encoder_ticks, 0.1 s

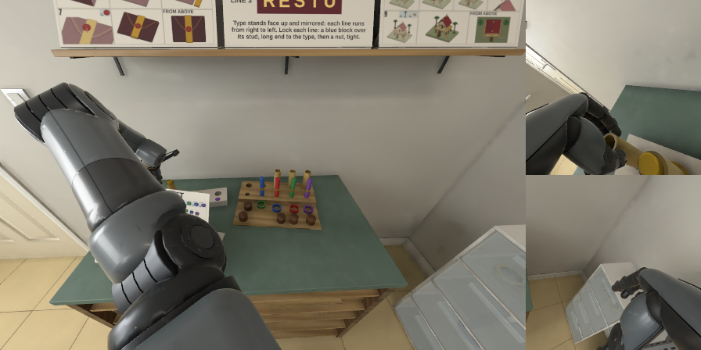R joints 74 83 -41 124 81 -89 59, 543 -205 431, 0 0 -100, 100 0 0, 96, tips 17 -13 122, 29 106 123, 6 107 125, -18 107 121. L joints 43 125 -114 70 -73 34 -107, 97 839 131, -4 1 -100, 40 -92 -2, 21, tips 17 -29 123, 25 -63 124, 6 -69 124, -14 -43 57. Torso joints 666. Base. Head 52 37. Camera 103 69 635, 49 63 -60, 79 -62 0
2889,2988,1583,3458,2972,1039,2721,96,17,-13,122,29,106,123,6,107,125,-18,107,121,2540,3467,752,2841,1214,2430,831,21,17,-29,123,25,-63,124,6,-69,124,-14,-43,57,666,0,0,2048,2640,2470

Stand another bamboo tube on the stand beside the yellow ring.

2888,2990,1584,3459,2973,1040,2720,96,17,-13,122,29,106,124,6,107,125,-18,107,121,2537,3467,752,2844,1211,2427,836,6,19,-48,117,25,-56,121,6,-57,119,-13,-43,56,666,0,0,2048,2639,2470
